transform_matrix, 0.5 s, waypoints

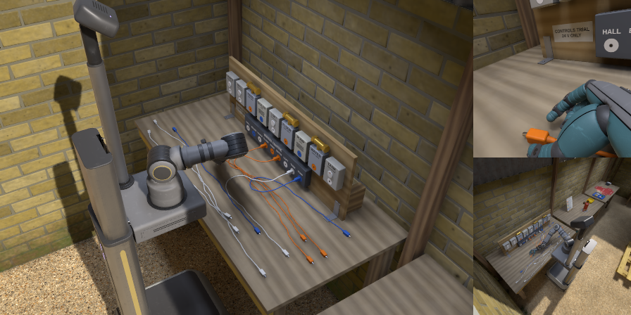R 397 336 22, -27 77 -58, 94 33 0, 21, tips 13 16 104, 13 62 105, 6 36 62. Base. Camera -296 -1196 1318, 37 68 -63, 87 -49 -1
matrix: -0.190 0.943 -0.273 0.397 0.543 0.333 0.771 0.336 0.818 -0.001 -0.575 0.022; gripper: 0.021; thumb: 0.013 0.016 0.104; index: 0.013 0.062 0.105; middle: 0.006 0.036 0.062
base: 0.000 0.000 0.000

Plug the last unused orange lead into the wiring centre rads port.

matrix: -0.183 0.948 -0.260 0.395 0.545 0.318 0.776 0.341 0.818 0.000 -0.575 0.010; gripper: 0.012; thumb: 0.013 0.022 0.104; index: 0.013 0.055 0.105
